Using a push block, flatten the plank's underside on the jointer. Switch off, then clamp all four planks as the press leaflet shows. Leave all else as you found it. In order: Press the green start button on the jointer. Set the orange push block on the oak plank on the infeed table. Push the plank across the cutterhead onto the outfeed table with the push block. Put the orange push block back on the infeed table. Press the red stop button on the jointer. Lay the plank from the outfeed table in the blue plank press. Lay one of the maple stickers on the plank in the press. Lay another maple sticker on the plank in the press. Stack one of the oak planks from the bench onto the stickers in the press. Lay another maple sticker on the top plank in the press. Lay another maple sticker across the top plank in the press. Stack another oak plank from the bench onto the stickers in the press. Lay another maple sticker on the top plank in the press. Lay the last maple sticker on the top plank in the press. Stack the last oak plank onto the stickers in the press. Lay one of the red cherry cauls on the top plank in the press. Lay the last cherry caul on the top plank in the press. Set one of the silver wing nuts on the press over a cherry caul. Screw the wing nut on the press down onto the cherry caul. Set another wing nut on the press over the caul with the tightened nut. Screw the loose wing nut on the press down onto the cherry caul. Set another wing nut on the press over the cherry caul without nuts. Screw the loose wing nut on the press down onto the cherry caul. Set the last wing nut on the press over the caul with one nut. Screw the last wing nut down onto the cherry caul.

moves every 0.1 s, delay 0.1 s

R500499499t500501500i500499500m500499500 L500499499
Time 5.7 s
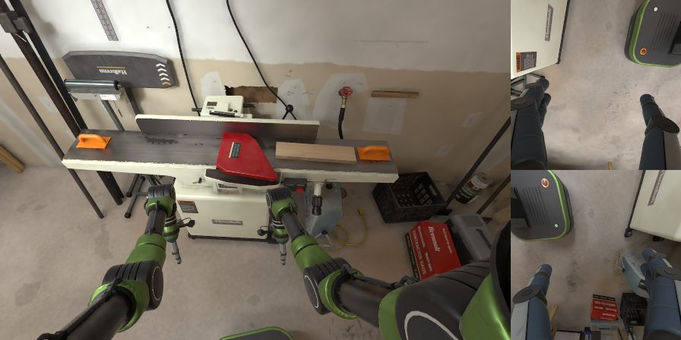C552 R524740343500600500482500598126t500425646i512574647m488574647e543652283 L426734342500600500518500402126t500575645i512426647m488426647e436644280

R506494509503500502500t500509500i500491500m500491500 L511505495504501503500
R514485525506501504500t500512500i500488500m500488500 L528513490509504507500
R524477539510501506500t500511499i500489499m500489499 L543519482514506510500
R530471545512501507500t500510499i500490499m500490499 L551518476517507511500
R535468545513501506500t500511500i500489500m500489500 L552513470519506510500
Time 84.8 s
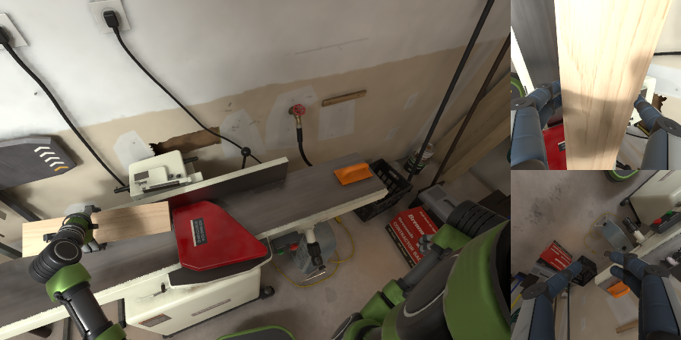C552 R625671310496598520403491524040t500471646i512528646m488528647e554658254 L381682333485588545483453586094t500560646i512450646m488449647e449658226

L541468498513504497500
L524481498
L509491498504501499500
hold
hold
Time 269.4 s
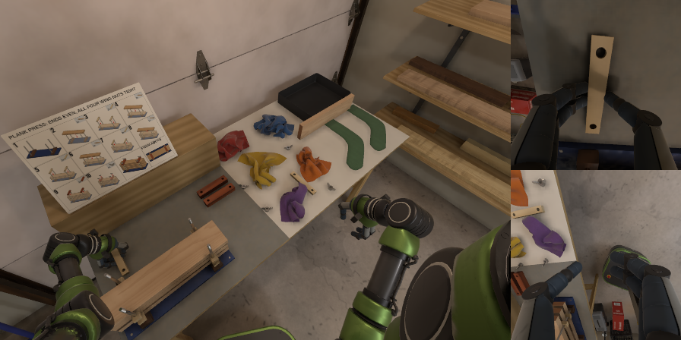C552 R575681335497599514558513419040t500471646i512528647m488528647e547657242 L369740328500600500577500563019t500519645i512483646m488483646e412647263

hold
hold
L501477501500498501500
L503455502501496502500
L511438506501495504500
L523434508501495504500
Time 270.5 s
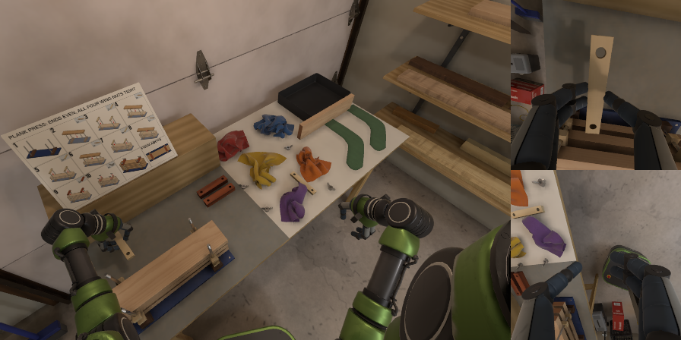C552 R575681335497599514558513419040t500471646i512528647m488528647e547657242 L387708334493600500573504569019t500519645i512483646m488483646e429655252

L564462507501501500500
L566466504501502499500
L567468502500502498500
L568470499500502497500
L568472496500503497500
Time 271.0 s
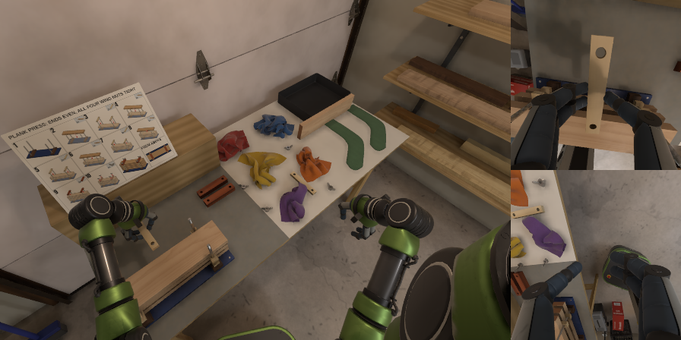C552 R575681335497599514558513419040t500471646i512528647m488528647e547657242 L412695337494600501574504567019t500519645i512483646m488483646e437657247

L569473492500503496500
L569475489499503496500
L569476485499503496500
L564478484499503496500
L547484487
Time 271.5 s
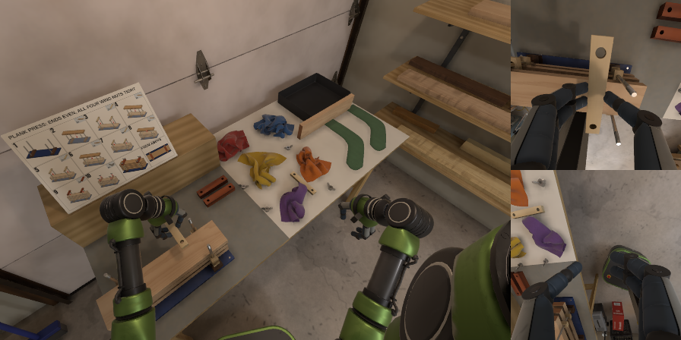C552 R575681335497599514558513419040t500471646i512528647m488528647e547657242 L439685333498600501577501564019t500519645i512483646m488483646e442658241

hold
hold
hold
hold
L500499498500500499500
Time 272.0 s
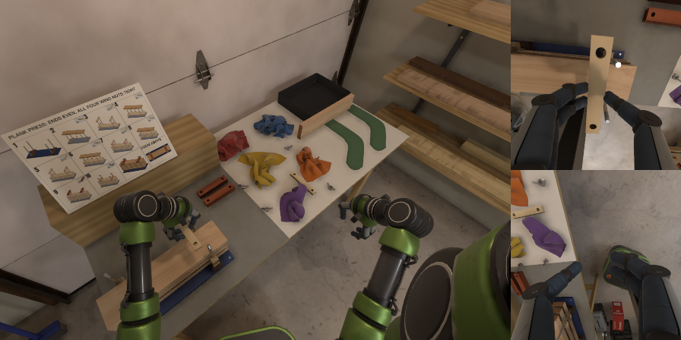C552 R575681335497599514558513419040t500471646i512528647m488528647e547657242 L446683331500600500577500563019t500519645i512483646m488483646e443658240

hold
hold
L508501501
L516502503
L523503504499500500500
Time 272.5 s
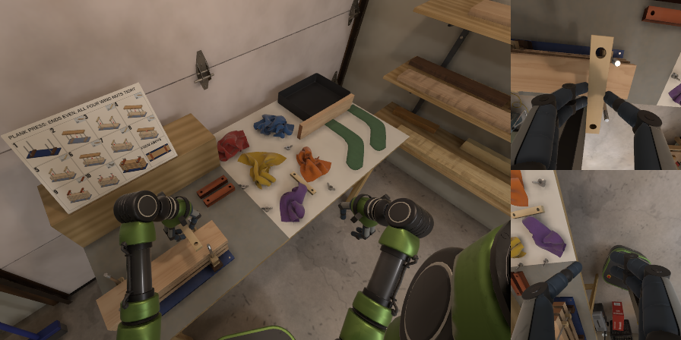C552 R575681335497599514558513419040t500471646i512528647m488528647e547657243 L449683332500600500577500563019t500519645i512483646m488483646e443658240

L524503504
L518505503
L510507501
L504509500
L501511499
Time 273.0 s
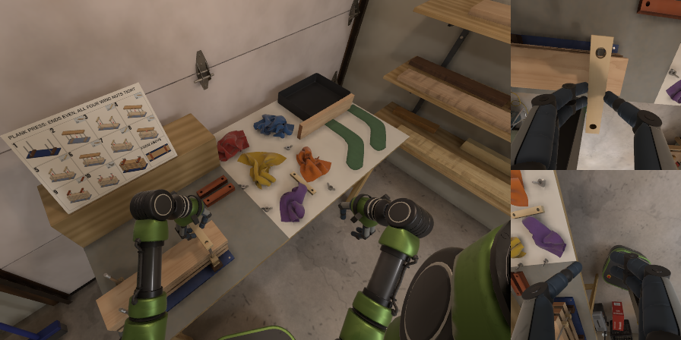C552 R575681335497599514558513419040t500471646i512528647m488528647e547657242 L454686333500600499577500564019t500519645i512483646m488483646e443658240

L500511499
L500511499
hold
hold
hold
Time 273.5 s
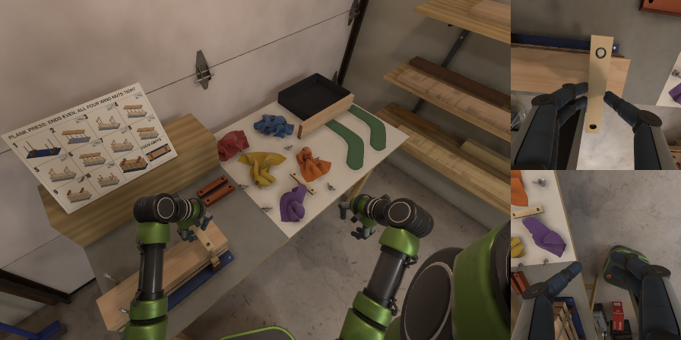C552 R575681335497599514558513419040t500471646i512528647m488528647e547657242 L454689333500600499577500563019t500519645i512483646m488483646e443658239

hold
hold
hold
L499500499
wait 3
L499514498
L499527498
L500539498
